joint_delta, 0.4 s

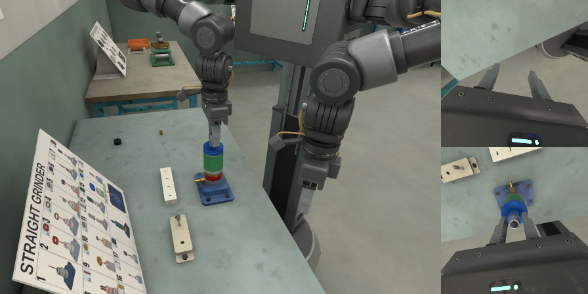R joints 94 -2 -111 108 -68 -3 50, 398 -5 188, 0 0 -100, -52 -85 0, 32. L joints 100 43 -125 123 -62 -8 -84, 419 302 181, 0 0 -100, -94 -35 0, 62. Torso joints 859. Base. Camera 879 464 607, -61 -56 -55, -69 73 2

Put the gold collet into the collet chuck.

R532509526525485529518500 L500500500502500499501500 B500500500
